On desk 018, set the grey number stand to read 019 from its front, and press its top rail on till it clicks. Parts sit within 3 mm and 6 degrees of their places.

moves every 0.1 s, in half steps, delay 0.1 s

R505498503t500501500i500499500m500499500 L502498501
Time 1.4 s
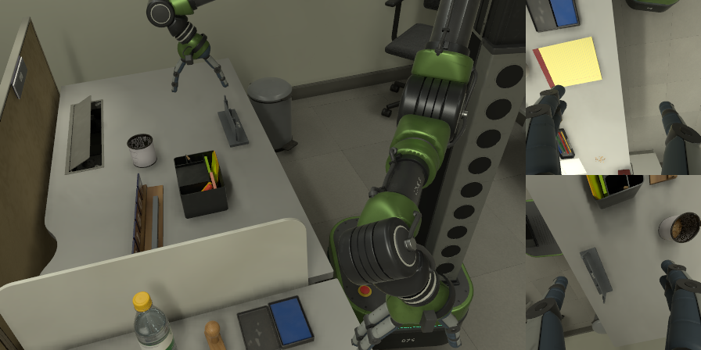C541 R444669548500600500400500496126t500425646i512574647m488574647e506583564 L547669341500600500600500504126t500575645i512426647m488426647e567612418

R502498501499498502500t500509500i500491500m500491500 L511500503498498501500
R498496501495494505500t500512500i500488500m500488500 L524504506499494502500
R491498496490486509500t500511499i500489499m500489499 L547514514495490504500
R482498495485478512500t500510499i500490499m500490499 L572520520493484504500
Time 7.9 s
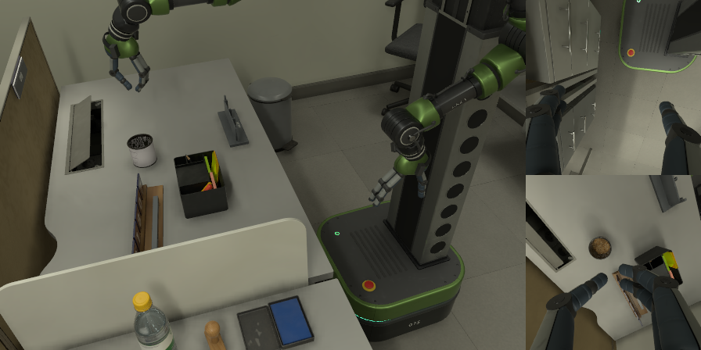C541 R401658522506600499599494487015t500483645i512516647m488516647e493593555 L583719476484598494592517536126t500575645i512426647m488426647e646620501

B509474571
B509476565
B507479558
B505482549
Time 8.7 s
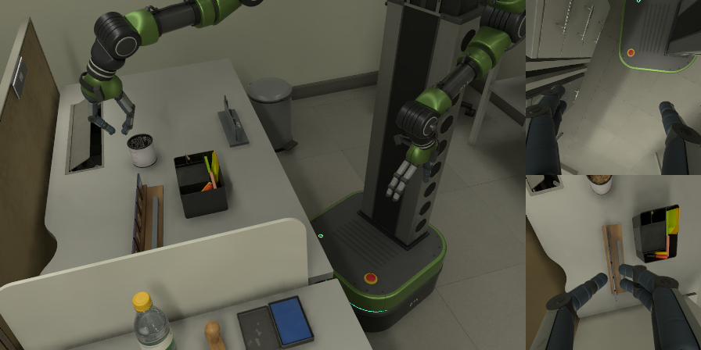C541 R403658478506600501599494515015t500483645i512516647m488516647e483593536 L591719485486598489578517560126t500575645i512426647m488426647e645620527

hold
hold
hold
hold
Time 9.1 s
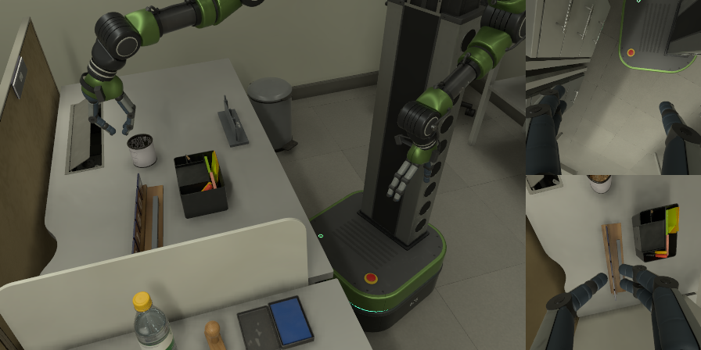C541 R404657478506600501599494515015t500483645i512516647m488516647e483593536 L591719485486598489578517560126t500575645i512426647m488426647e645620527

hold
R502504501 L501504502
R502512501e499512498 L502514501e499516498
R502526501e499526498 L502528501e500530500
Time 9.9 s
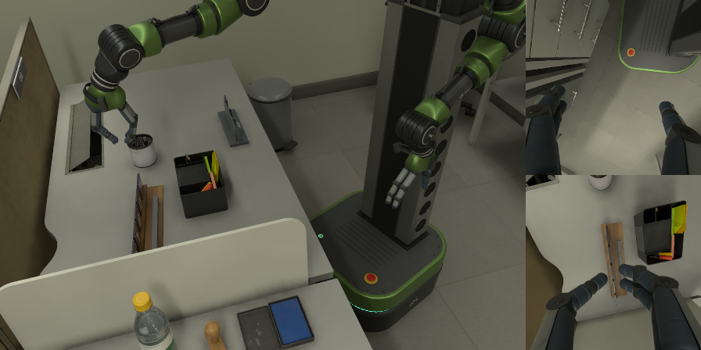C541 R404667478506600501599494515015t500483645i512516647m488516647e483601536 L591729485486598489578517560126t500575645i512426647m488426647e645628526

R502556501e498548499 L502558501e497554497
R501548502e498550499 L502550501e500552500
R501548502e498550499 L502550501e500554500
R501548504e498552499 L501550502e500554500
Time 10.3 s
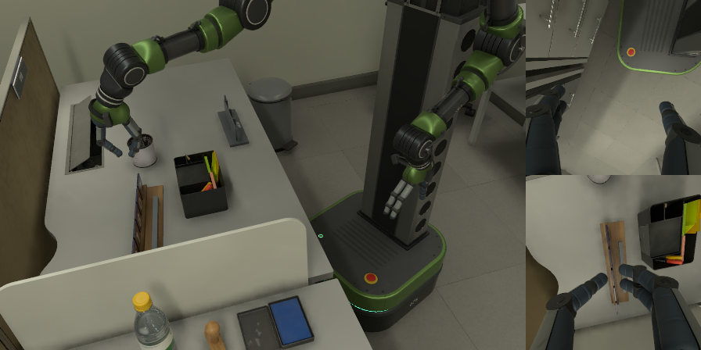C541 R404677478506600501599494515015t500483645i512516647m488516647e483610536 L591738485486598489578517560126t500575645i512426647m488426647e644637526

R502550501e499552498 L501552502e499554498
R502552501e499552498 L500552500e498554499
R502552501e499550498 L500552500e498554499
R502550501e498550499 L500552500e498554501
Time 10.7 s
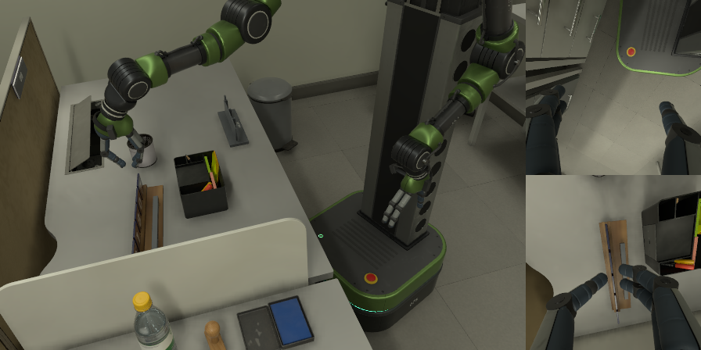C541 R404686478506600501599494515015t500483645i512516647m488516647e483619536 L591747485486598489578517560126t500575645i512426647m488426647e644647526

R502550501e498550499 L502552501e500554500
R502550501e498550499 L502552501e500554500
R501550502e498550499 L502550501e500554500
R501550502e498552499 L500552500e500554500
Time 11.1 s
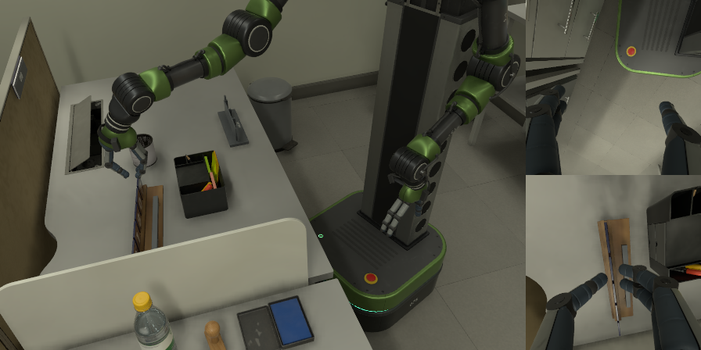C541 R404695478506600501599494515015t500483645i512516647m488516647e483628536 L591756485486598489578517560126t500575645i512426647m488426647e645656526

R501546502e500554500 L500548500e500554500
R502538501e500552500 L500538500e502550501
R502524501e500536500 L501524502e502534501
hold
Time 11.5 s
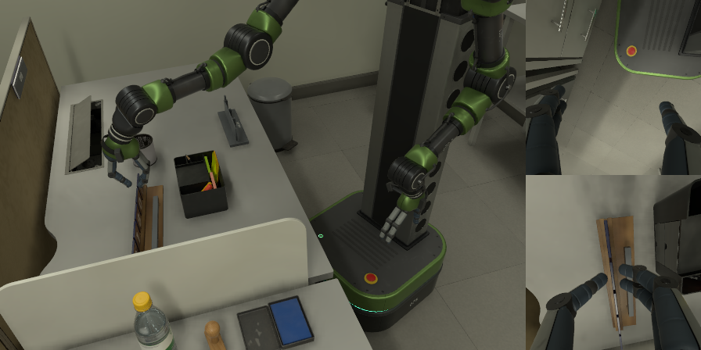C541 R404702478506600501599494515015t500483645i512516647m488516647e483637536 L591763485486598489578517560126t500575645i512426647m488426647e645664526

hold
hold
R502504493
R502508485500498500500
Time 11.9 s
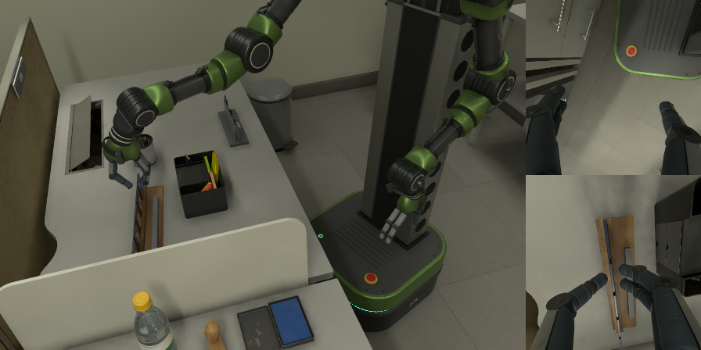C541 R404702478506600501599494515015t500483645i512516647m488516647e483637536 L591764485486598489578517560126t500575645i512426647m488426647e645664526

R502520479
R503530481
R505532486500498500500
R505530495t500504500i500496500m500496500
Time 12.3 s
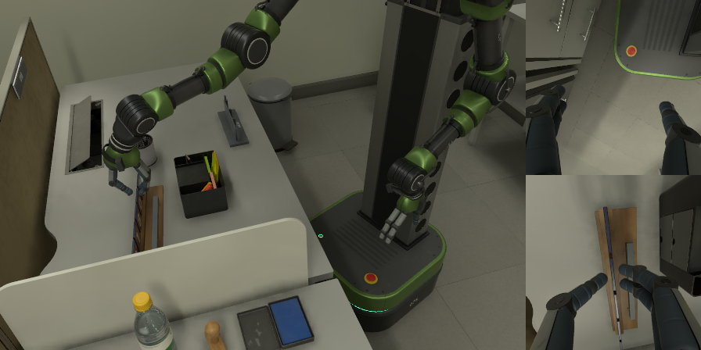C541 R404707474506600501598493516015t500483645i512516647m488516647e481632532 L591764485486598489578517560126t500575645i512426647m488426647e645664526

R502520499t500505500i500495500m500495500
R501510502t500505500i500495500m500495500
Rt500505500i500495500m500495500
Rt500505500i500495500m500495500
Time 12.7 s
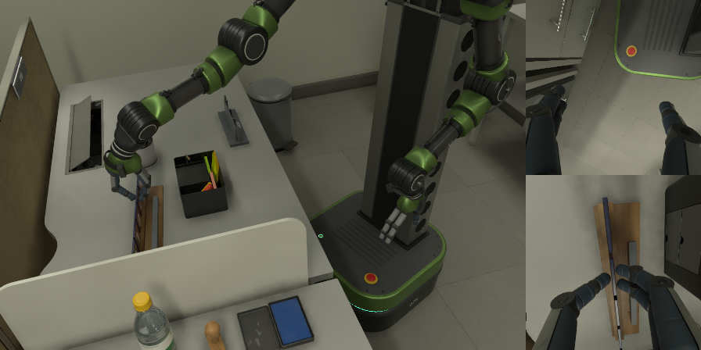C541 R404709474506600501598494516004t500489645i512511647m488511647e480630531 L591764485486598489578517560126t500575645i512426647m488426647e645664526

Rt500505500i500495500m500495500
Rt500502499i500498499m500498499
R502500501t500506497i500496498m500496498
Rt500510495i500493496m500493496
Rt500511495i500492496m500492496
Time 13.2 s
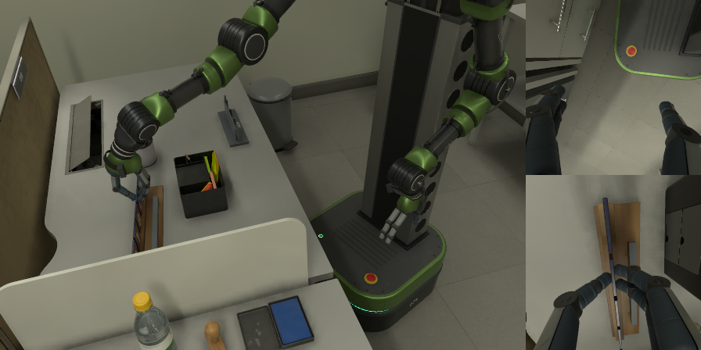C541 R404709474506600501598494516001t500491645i512509647m488509647e480629531 L591764485486598489578517560126t500575645i512426647m488426647e645664526

Ri500492496m500491496
R503490503i500492497m500492497
R503478503
R503458503
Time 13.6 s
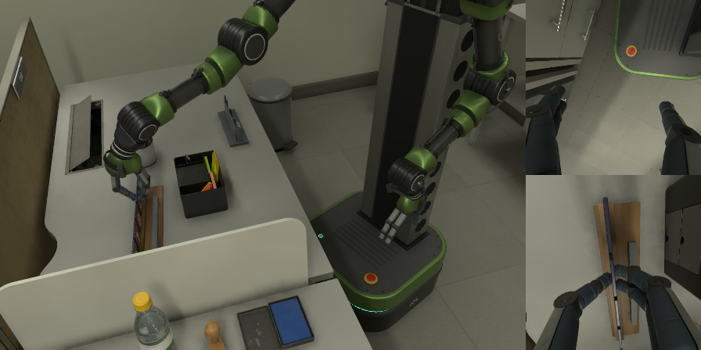C541 R404708474506600501598494516000t500491645i512509646m488509646e481631532 L591764485486598489578517560126t500575645i512426647m488426647e645664526

R502434501
R502410501
R502390501
R516388512
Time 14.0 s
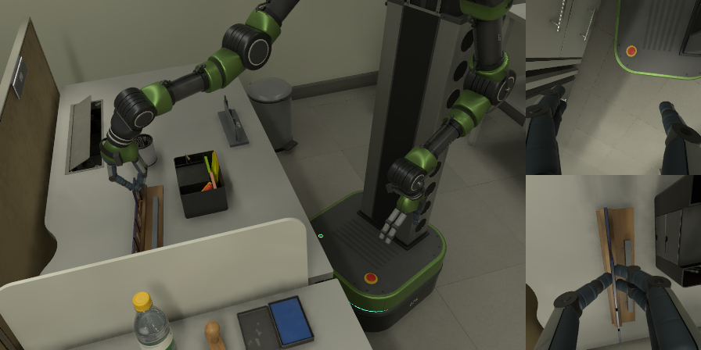C541 R404695474506600501598494516000t500491645i512509646m488509646e483635534 L591764485486598489578517560126t500575645i512426647m488426647e645664526

R540404535500498500500
R567434556
R586464574499496498500
R597484583499494498500
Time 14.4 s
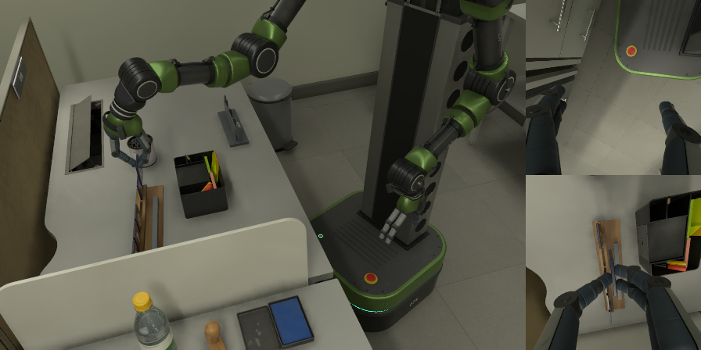C541 R413682481506600501598494517000t500491645i512509646m488509646e490646540 L591764485486598489578517560126t500575645i512426647m488426647e645664526

R602496586
R602500586502494499500
R602502586
R602502586501496498500
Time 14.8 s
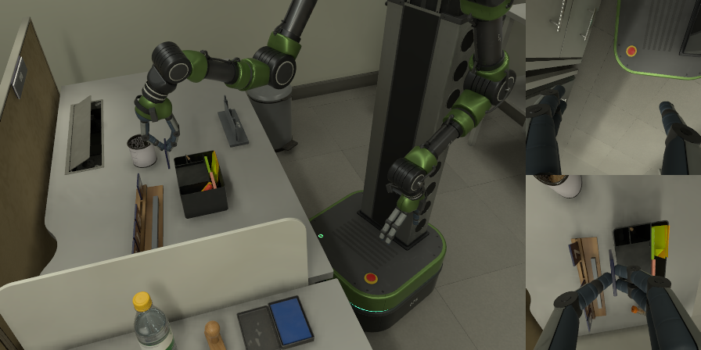C541 R430681495505600501598495521000t500491645i512509646m488509646e502661551 L591764485486598489578517560126t500575645i512426647m488426647e645664526

R602502586501496498500
R602500586501494498500
R602500586
R602500586502494499500
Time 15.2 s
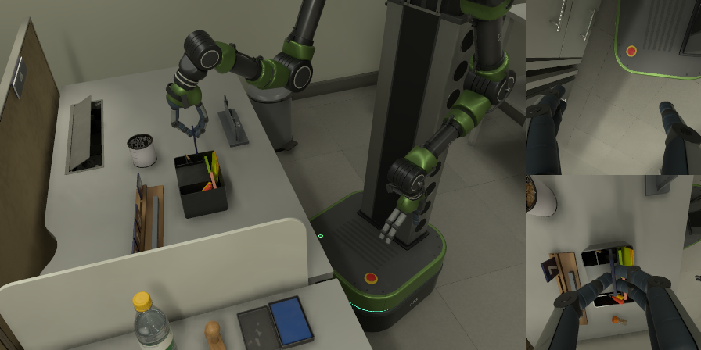C541 R447681510506600501597494523000t500491645i512509646m488509646e515670562 L591764485486598489578517560126t500575645i512426647m488426647e645664526

R602502586
R597502582499496498500
R586500574499496498500
R570500560
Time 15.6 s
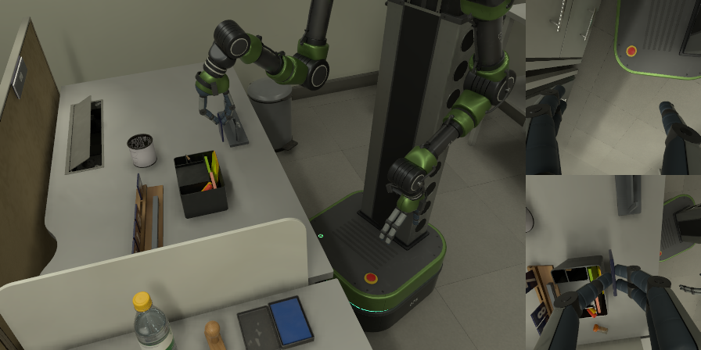C541 R463682524506600501596494526000t500491645i512509646m488509646e529675575 L591764485486598489578517560126t500575645i512426647m488426647e645664526

R554500545
R535500530502498499500
hold
hold
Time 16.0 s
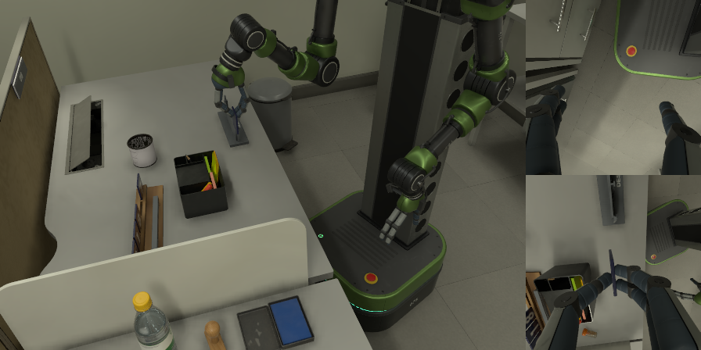C541 R470682530506600502596494527000t500491645i512509646m488509646e535676580 L591764485486598489578517560126t500575645i512426647m488426647e645664526

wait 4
R500500500
hold
hold
B498496500
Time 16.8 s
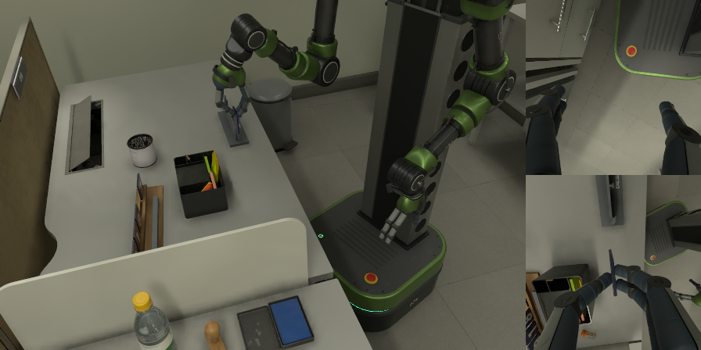C541 R470682530506600502596494527000t500491645i512509646m488509646e535676580 L591764485486598489578517560126t500575645i512426647m488426647e645664526

B494485500
B488471500
B483459500
R497500513 B480454500
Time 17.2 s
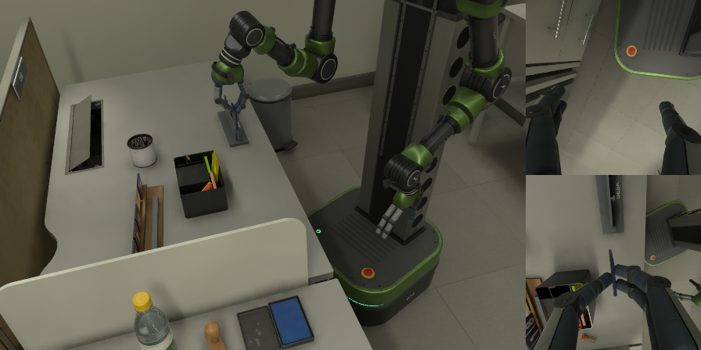C541 R467682540506600502596494527000t500491645i512509646m488509646e532676592 L588764496486599490578517560126t500575645i512426647m488426647e642664538

B481456500
B485464500
B491478500
hold
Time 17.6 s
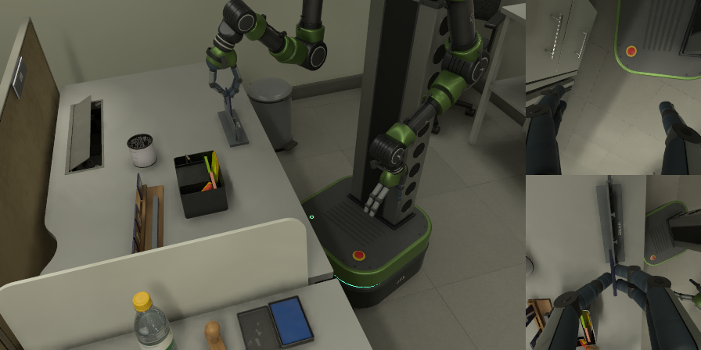C541 R462682560506600501596494527000t500491645i512509646m488509646e528676608 L583763514486598489578518560126t500575645i512426647m488426647e638664555

hold
hold
hold
hold
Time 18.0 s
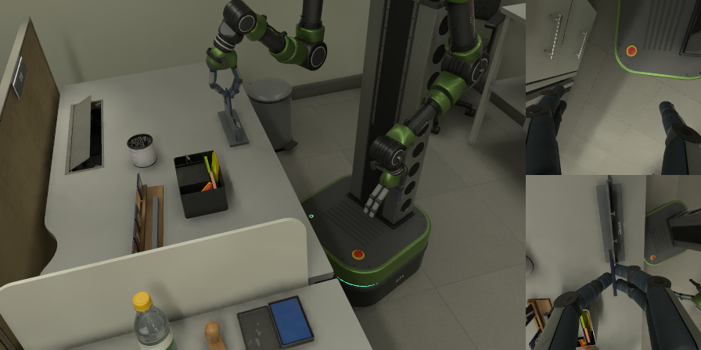C541 R463682556506600502596494527000t500491645i512509646m488509646e528676608 L584764512486598490578517560126t500575645i512426647m488426647e638665554

hold
hold
hold
hold
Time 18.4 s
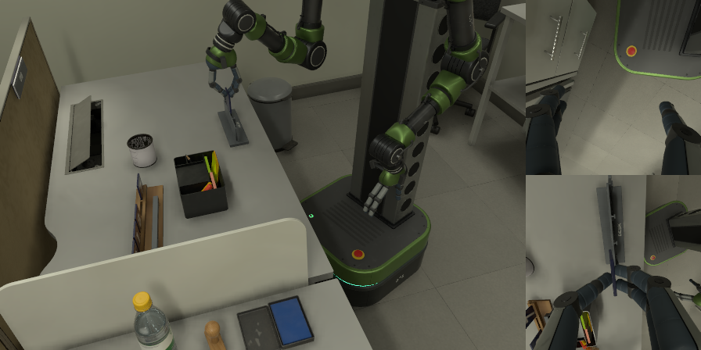C541 R463682558506600502596494527000t500491645i512509646m488509646e528676608 L584764513486598489578517560126t500575645i512426647m488426647e638664554

hold
hold
hold
R501510502
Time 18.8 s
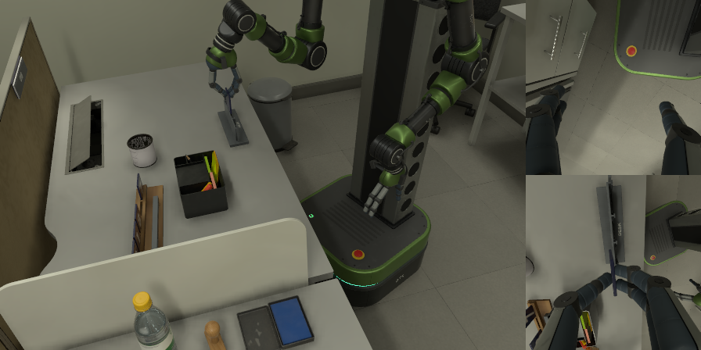C541 R463682558506600502596494527000t500491645i512509646m488509646e528676608 L584764513486598489578517560126t500575645i512426647m488426647e638664554

R499524502
R499542502
R497554503
R497554503
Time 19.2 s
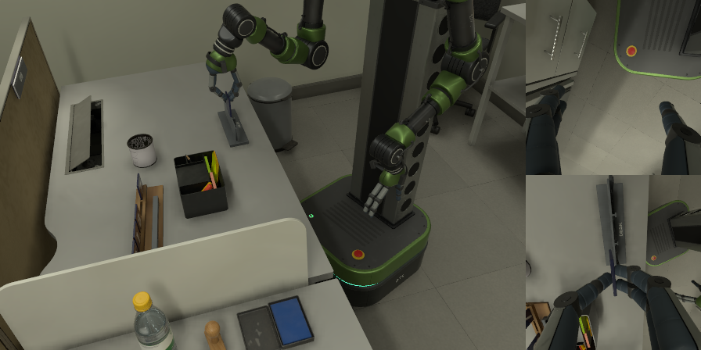C541 R462688558506600502596494527000t500491645i512509646m488509646e530676611 L584764513486598489578517560126t500575645i512426647m488426647e638664554

R497544503
R499526502
R501512502
hold
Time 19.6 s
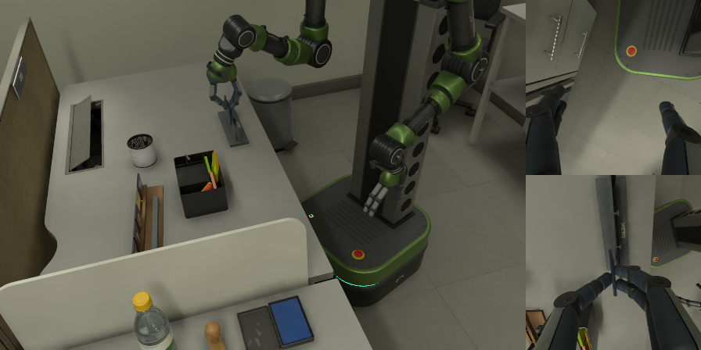C541 R462694558506600502596494527000t500491645i512509646m488509646e533677613 L584764513486598489578517560126t500575645i512426647m488426647e638664554

hold
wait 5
R502498501
R507498502
R511500503501500498500
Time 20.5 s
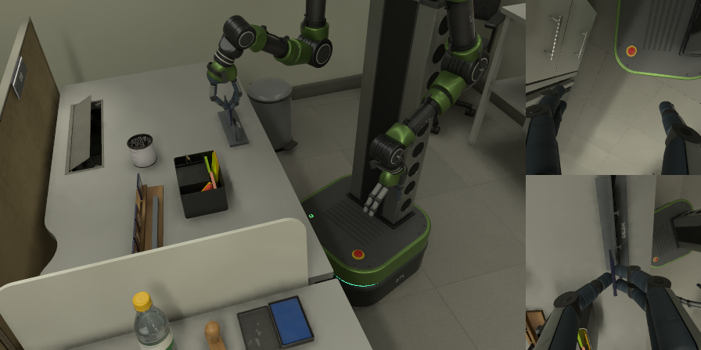C541 R462694558506600502596494527000t500491645i512509646m488509646e533677613 L584764513486598489578517560126t500575645i512426647m488426647e638664554

R515500502
R515500502
R516500504
R514502505
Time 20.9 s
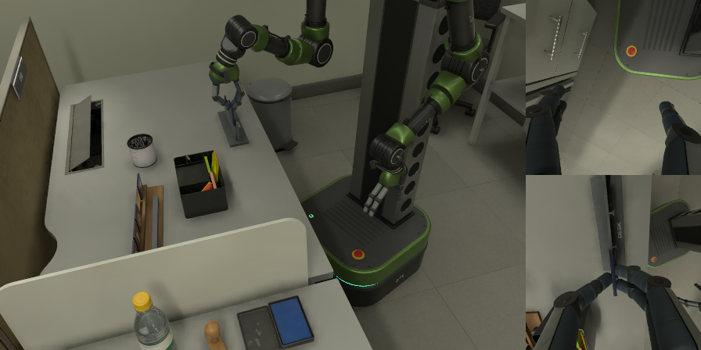C541 R465694559507600502596493527000t500491645i512509646m488509646e534677614 L584764513486598489578517560126t500575645i512426647m488426647e638664554

R511504503
R506508500499500498500
R504512501
R502514501
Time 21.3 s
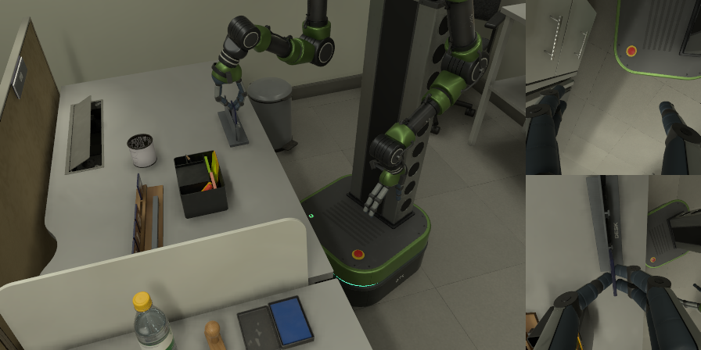C541 R466695559508600502596492527000t500491645i512509646m488509646e535677615 L584764513486598489578517560126t500575645i512426647m488426647e638664554

R501514502
R500512500
R500512500
R502514499
